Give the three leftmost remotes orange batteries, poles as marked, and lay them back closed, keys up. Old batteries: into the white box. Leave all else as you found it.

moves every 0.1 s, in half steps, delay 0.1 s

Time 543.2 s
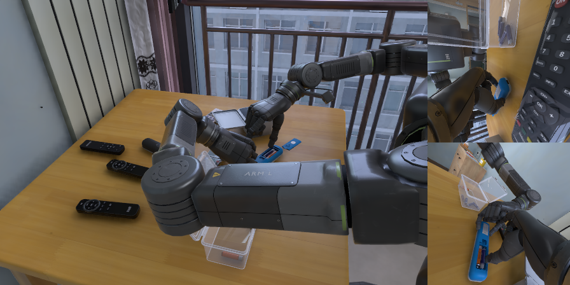C535 R524628429467591476426459446062t515495624i515599625m506544574r490540566l479539560e629594481 L517639418548576545432500573014t513469623i514424624m507455563r490457556l478458550e483589342

R498508499510506486500
R498510499514510481500i502502500
R498514501514510481500i501500500
R498516501513506483500i500498500
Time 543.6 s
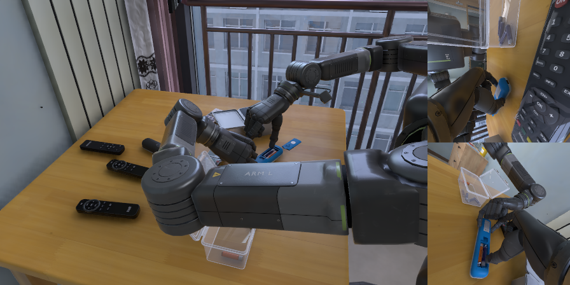C535 R524630429475595483420470448063t515495624i516603625m506544574r490540566l479539560e626591482 L517639418548576544432500573014t513469623i514424624m507455563r490457556l478458551e483589342

R499518502510502486500i499497500
R503514503i499497501
R505508504
R509506507e508494502
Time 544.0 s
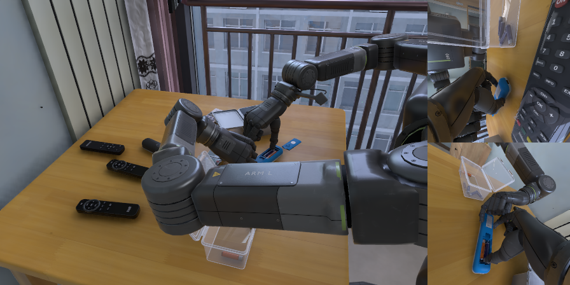C535 R524633430482598489417479448061t515495624i516600625m506544574r490540566l479539560e622590482 L517639418548576544432500573014t513469623i514424624m507455563r490457556l478458551e484589343

R509506507e510496503
R507508506
R505512504t499497500
R505514504t499496500
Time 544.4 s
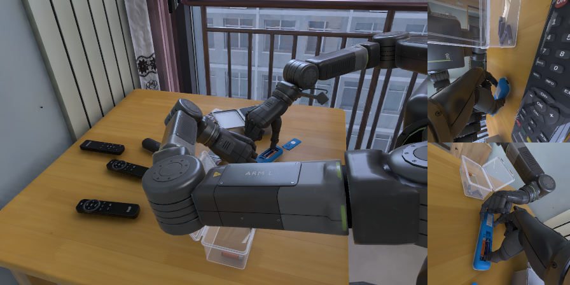C535 R525633431482598489417479448058t516498625i516599626m506544574r490540566l479539560e623588482 L517639418548576544432500573014t513469623i514424624m507455563r490457556l478458551e484589343

R503516503t498495499
R503518503t498493499
R504520501t498493498
R504516501496502505500t498492498
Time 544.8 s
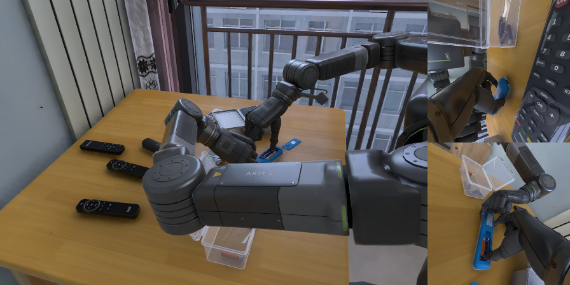C535 R525633431483598489417480448057t516499626i516599626m506544574r490540566l479539560e623589482 L517639418547576544432500573014t513469623i514424624m507455563r490457556l478458551e484589343

R502512501493504511500t498492497
R499508498489504516500t498492497
R499506498489504516500
R497506495489504516500
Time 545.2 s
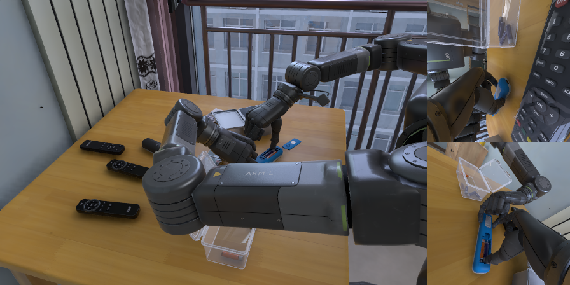C535 R524632430476596486417472451064t515492623i516599626m506544574r490540566l479539560e626591482 L517639418548576544432500573014t513469623i514424624m507455563r490457556l478458551e484589343

R497504495489506516500
R497504495491506518500
R498504493491504516500t500503501
R496504493492502512500t501505502
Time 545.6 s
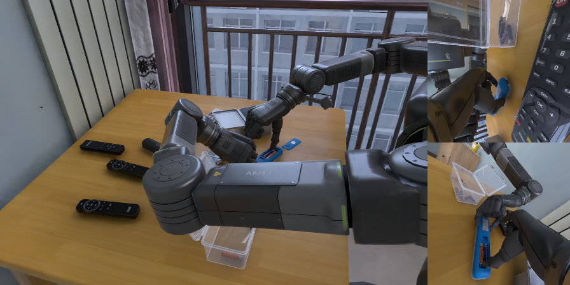C535 R523631430468593483418464455069t513487622i516599626m506544574r490540566l479539560e628592481 L517639418548576544432500573014t513469623i514424624m507455563r490457556l478458551e484589343

R494506490t502508503
Rt503511503
R498508493t503514504
Rt504516504
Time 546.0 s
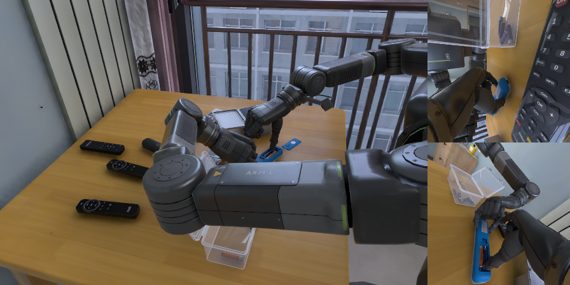C535 R523631429466592482419461456068t514489623i516599626m506544574r490540566l479539560e629594481 L517639418548576544432500573014t513469623i514424624m507455563r490457556l478458551e484589343

Rt503514503
R499508496t502512502
Rt502509501
hold
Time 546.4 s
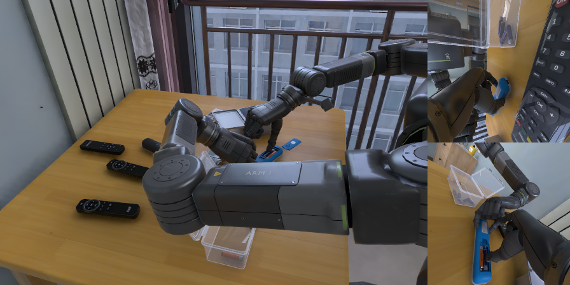C535 R522631429465592481419461456058t516499625i516599626m506544574r490540566l479539560e629594481 L517639418547576544432500573014t513469623i514424624m507455563r490457556l478458551e484589343

Rt500503501
Rt499501500
Rt499499500
Rt499497500
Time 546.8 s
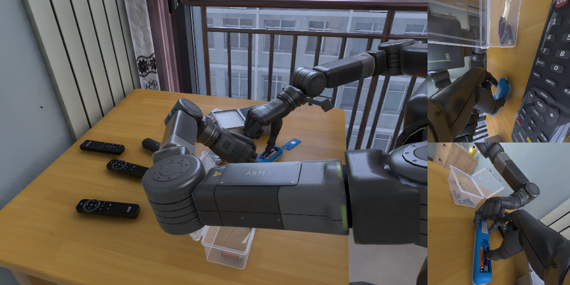C535 R522631429465592481419460456054t517502625i516599626m506544574r490540566l479539560e629594481 L517639418547576544432500573014t513469623i514424624m507455563r490457556l478458551e484589343

Rt498496500
Rt498495499
R501504498501498498500t498494499
R501498498505494491500t498493498
R502496499508490486500t498491498
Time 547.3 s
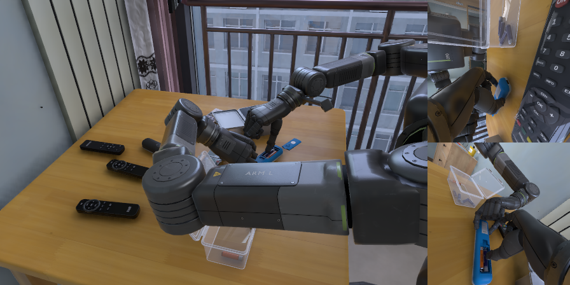C535 R522631428467592481419462456056t516500626i516599626m506544574r490540566l479539560e627593481 L517639418548576544432500573014t513469623i514424624m507455563r490457556l478458551e484589343

R504498499510488486500
R508502500510486486500t500499500
R510504501511484484500t500502501
R508506500509488488500
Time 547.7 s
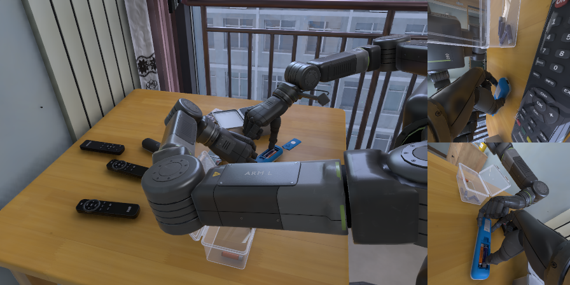C535 R523631429477596485420472447063t515493624i516599626m506544574r490540566l479539560e624590482 L517639418548576544432500573014t513469623i514424624m507455563r490457556l478458551e484589343

R504508501506494493500t500501500
R504510501
R505506504
R507506504
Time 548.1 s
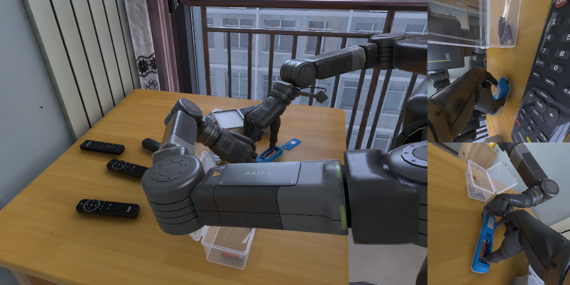C535 R525633429483598488421479442061t514495625i516599626m506544574r490540566l479539560e622589482 L517639418548576544432500573014t513469623i514424624m507455563r490457556l478458551e484589343

R507508504
R507510504
R505512504t501497499
R503514503t501495499
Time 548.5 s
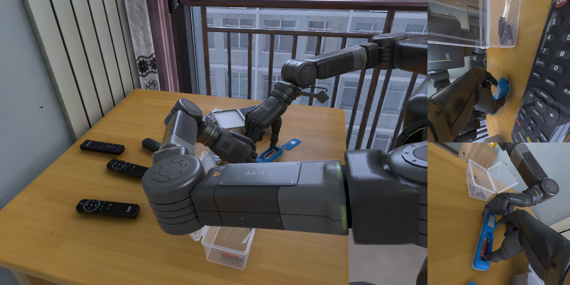C535 R526633430483598488421479442058t515498625i516599626m506544574r490540566l479539560e623589482 L517639418547576544432500573014t513469623i514424624m507455563r490457556l478458551e484589343

R504516501
R504518501t500493499
R504520501
Rt500492499
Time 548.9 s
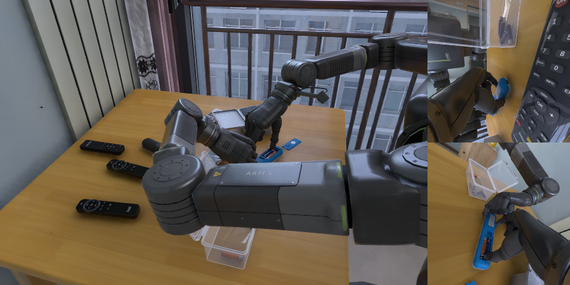C535 R526633430483598489421480442058t515499625i516599626m506544574r490540566l479539560e623589482 L517639418547576544432500573014t513469623i514424624m507455563r490457556l478458551e484589343

R505522504t500492498
Rt500491498
Rt500490498
hold
R506520502t500489497
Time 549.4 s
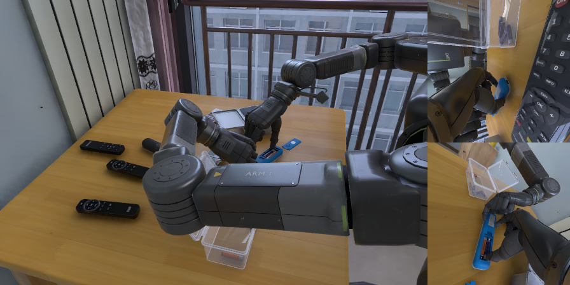C535 R526633430484598489421481442057t515499625i516599626m506544574r490540566l479539560e622589482 L517639418548576544432500573014t513469623i514424624m507455563r490457556l478458551e484589343

R506516502t500488496
R508512500e510502501
R508506500t501488497
R507502498496502501500t501487497
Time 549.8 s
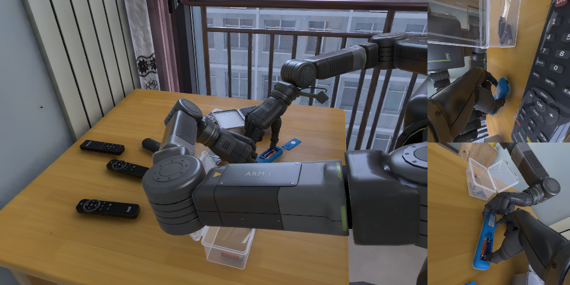C535 R526633430484598489421481442058t514498624i516599626m506544574r490540566l479539560e622588482 L517639418548576544432500573014t513469623i514424624m507455563r490457556l478458551e484589343

R508506500
R508510502t503486497
R510512503499500502500
R508516502t504485496
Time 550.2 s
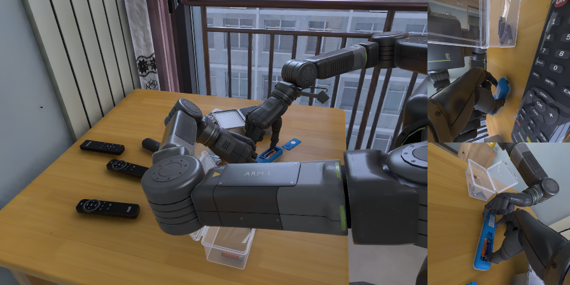C535 R526633430483598488421480442058t513498625i516599626m506544574r490540566l479539560e623588482 L517639418548576544432500573014t513469623i514424624m507455563r490457556l478458551e484589343

R510518503
R509522505t505484496
Rt505484496
hold
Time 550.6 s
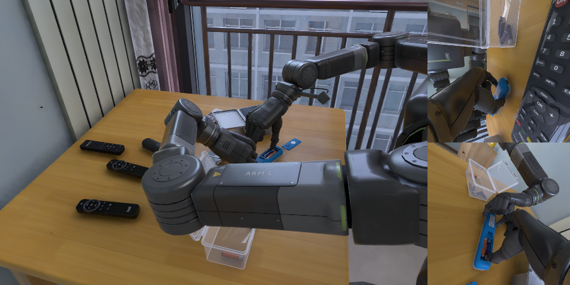C535 R526633430483598489421479442058t513498625i516599626m506544574r490540566l479539560e623588482 L517639418548576544432500573014t513469623i514424624m507455563r490457556l478458551e484589343

Rt505483495
Rt505482495
hold
Rt506481495
R508520500496500501500t506481494
R506520500
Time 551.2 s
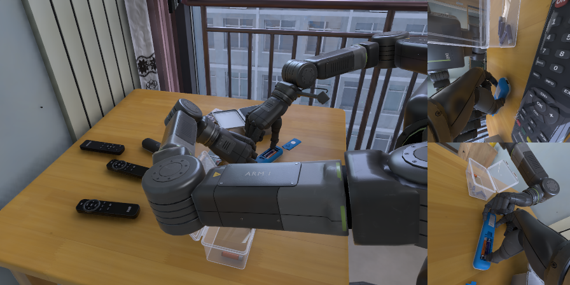C535 R526633430483598489421480442059t514498625i516599626m506544574r490540566l479539560e623588482 L517639418548576544432500573014t513469623i514424624m507455563r490457556l478458551e484589343

R506520500t507483495
R507518498495502503500t508485496
R507518498t509487496
R507518498495502503500
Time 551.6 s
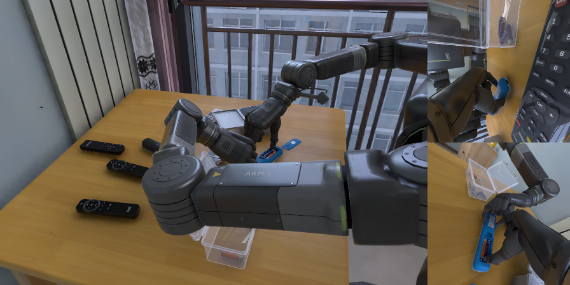C535 R525633429482598489421479442062t513494624i516599626m506544574r490540566l479539560e622589482 L517639418548576544432500573014t513469623i514424624m507455563r490457556l478458551e484589343

R507516498493500502500t511488496
R507516498493500504500t509489497
R505514497493502504500t506490497
R507516496493502504500t504490497
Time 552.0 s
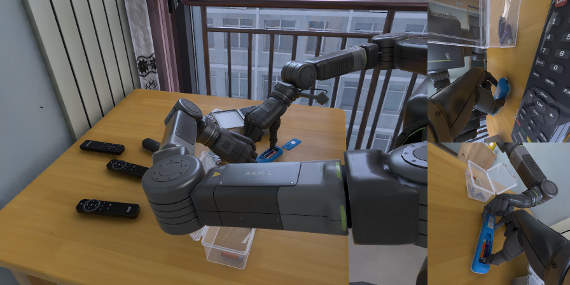C535 R525633429481597487422477442063t514493623i516599626m506544574r490540566l479539560e623589482 L517639418548576544432500573014t513469623i514424624m507455563r490457556l478458551e484589343

Rt502491497
Rt505492497
Rt500493497
R506516500t504492497
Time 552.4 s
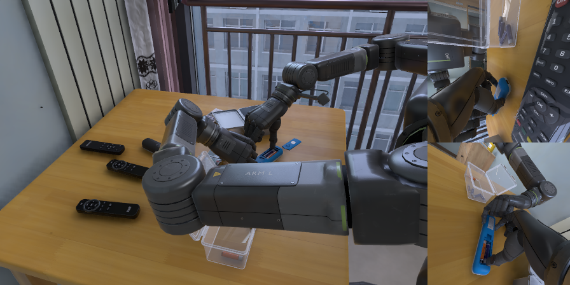C535 R525633429479597486422475442065t512492622i516599626m506544574r490540566l479539560e623590482 L517639418548576544432500573014t513469623i514424624m507455563r490457556l478458551e484589343

hold
Rt504492498
Rt505492498 Lt509457476i512557469
hold
Rt503492498
Rt505492498
Rt506493498
Rt504493498
Rt506493498
Rt505493498
Rt503493498
Rt505493498
hold
Rt503494498
Rt505494498
hold
Rt506494498
Rt505494498
Rt501495499
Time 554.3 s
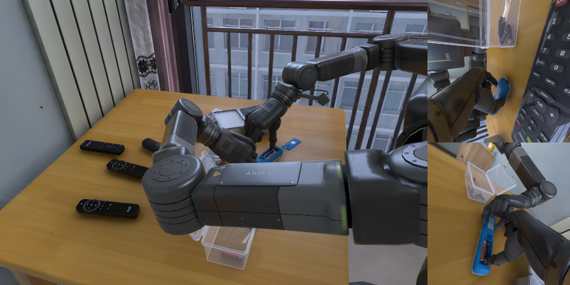C535 R525633429479597486422475442064t512492622i516599626m506544574r490540566l479539560e623590482 L517639418548576544432500573014t514469623i514424624m507455563r490457556l478458551e484589343

Rt505494499
hold
Rt504495499
Rt506495499
Rt505496499
Rt504496499
Rt505496499
Rt504497499
Rt505497499
Rt504497500
Rt503498500
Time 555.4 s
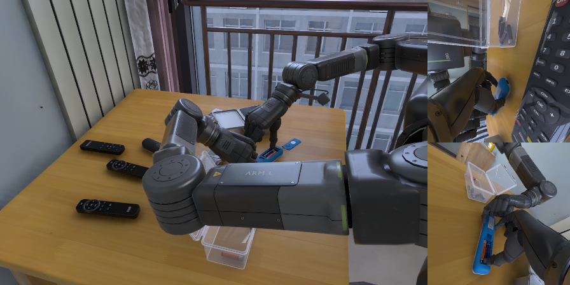C535 R525633429480597486422475442064t512492622i516599626m506544574r490540566l479539560e623590482 L517639418548576544432500573014t514469623i514424624m507455563r490457556l478458551e484589343

Rt506498500
Rt505498500
Rt506499500
hold
Rt507500500
Rt508501501
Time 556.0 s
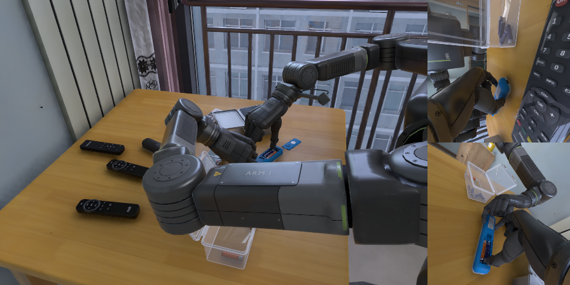C535 R525633429480597486422476442064t512492623i516599626m506544574r490540566l479539560e623590482 L517639418548576544432500573014t514469623i514424624m507455563r490457556l478458551e484589343

Rt506502501
R503514497496502501500t505503501
R505510497498502499500t505504501
R505506497499500498500t505504501
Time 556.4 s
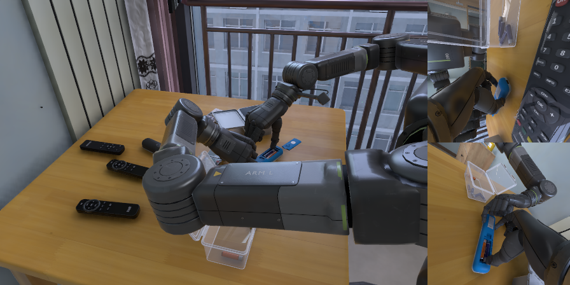C535 R525633429481597487421477443062t513494623i516599626m506544574r490540566l479539560e623589482 L517639418547576544432500573014t514469623i514424624m507455563r490457556l478458551e484589343

R503500497501500496500t505504501
R501498496
R498494493t503502501
R497492495t498498501
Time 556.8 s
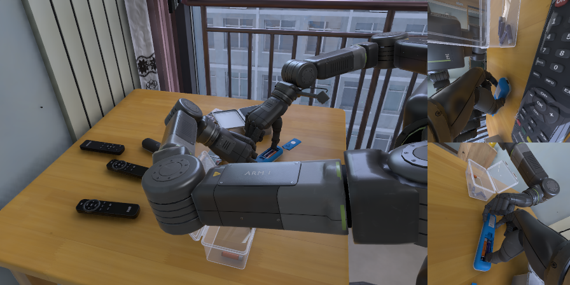C535 R526633429484598488421480442058t518498624i516599626m506544574r490540566l479539560e622589482 L517639418548576544432500573014t514469623i514424624m507455563r490457556l478458551e484589343

R497494495t497497500
R499498498500500500500
hold
hold
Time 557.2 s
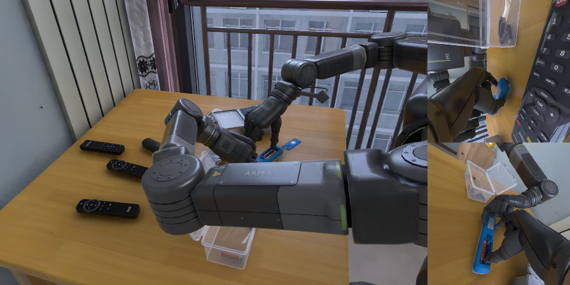C535 R525632429483598488421479443061t515496625i516599626m506544574r490540566l479539560e622588482 L517639418547576544432500573014t514469623i514424624m507455563r490457556l478458551e484589343

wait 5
R499500498
R497502495
R497504495
R501506498
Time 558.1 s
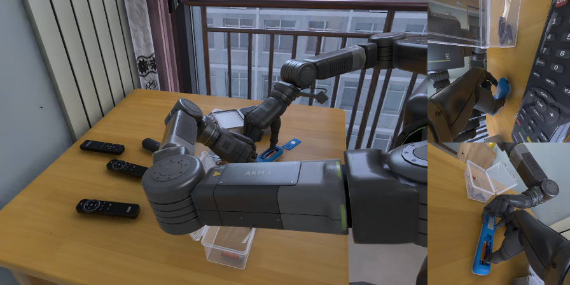C535 R524633428483598488421479443061t515495624i516599626m506544574r490540566l479539560e621589482 L517639418548576544432500573014t514469623i514424624m507455563r490457556l478458551e484589343

R504506501
R505504504
R507504506
R507506506t500498500
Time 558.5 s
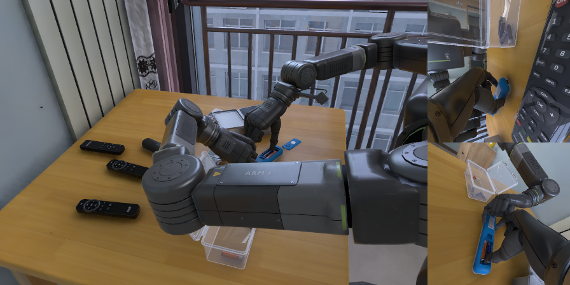C535 R525633429483598488421479443059t515497625i516599626m506544574r490540566l479539560e622589482 L517639418547576544432500573014t514469623i514424624m507455563r490457556l478458551e484589343

R509506507
R507508504
R505510504t499496499
R504512501t499495499
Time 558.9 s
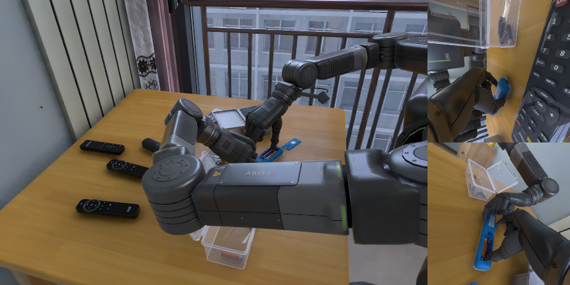C535 R526633430483598488421479443058t515498625i516599626m506544574r490540566l479539560e623589482 L517639418547576544432500573014t514469623i514424624m507455563r490457556l478458551e484589343

R503514503
R503516503t499494498
R503516503t499493498
Rt499492498
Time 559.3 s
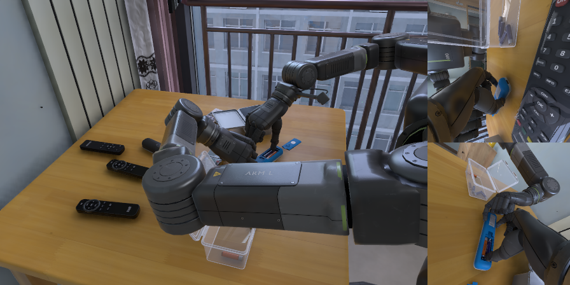C535 R526634430483598488421480443058t515499625i516599626m506544574r490540566l479539560e623589482 L517639418547576544432500573014t514469623i514424624m507455563r490457556l478458551e484589343

Rt499491498
hold
Rt499490498
R504512501497500503500
R502508501494500507500t499489498
R501506498491502510500t499489497
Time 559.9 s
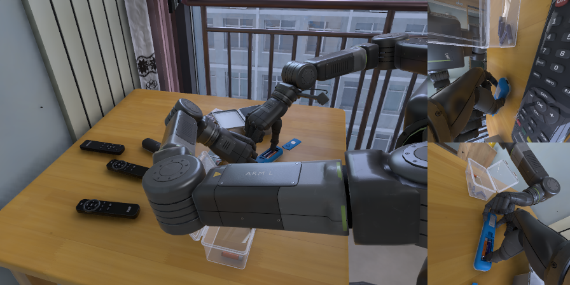C535 R526634429483598488421479443059t515497625i516599626m506544574r490540566l479539560e623589482 L517639418548576544432500573014t514469623i514424624m507455563r490457556l478458551e484589343

R499506498491502512500
R499504498491504512500
R499504498492508512500
R497504497492510512500t500496499
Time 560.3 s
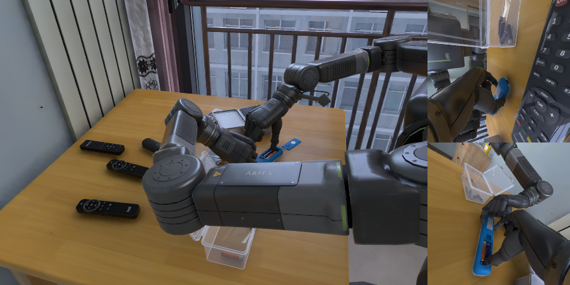C535 R524633429475595483421470447066t514490623i516599626m506544574r490540566l479539560e626592481 L517639418548576544432500573014t514469623i514424624m507455563r490457556l478458551e484589343

R497502497491510512500t501498500
R497502497491510512500t501501501e517510498
R497502497492510512500t502504501
R497502497493508509500t503507502
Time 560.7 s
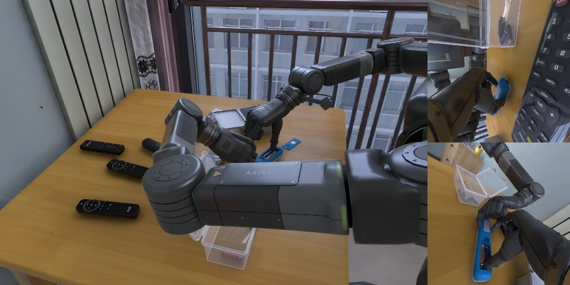C535 R523631429468593481420463453071t512485622i516599626m506544574r490540566l479539560e628593481 L517639418547576544432500573014t514469623i514424624m507455563r490457556l478458551e484589343

R499504496t504510503
Rt505512503
Rt505514503
Rt506516503
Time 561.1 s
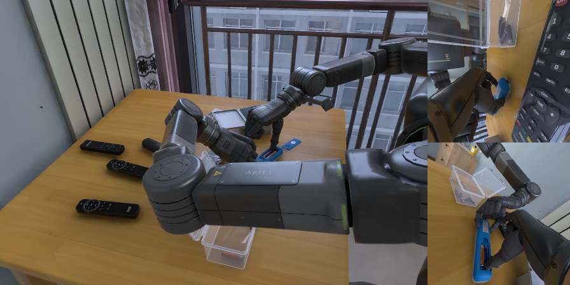C535 R523631429466592481419461455070t512486622i516599626m506544574r490540566l479539560e629593481 L517639418547576544432500573014t514469623i514424624m507455563r490457556l478458551e484589343

Rt506516503
R496504491496500505500t506516503
R494504490t506517503
Rt507518503
Rt507519503
Rt507520503
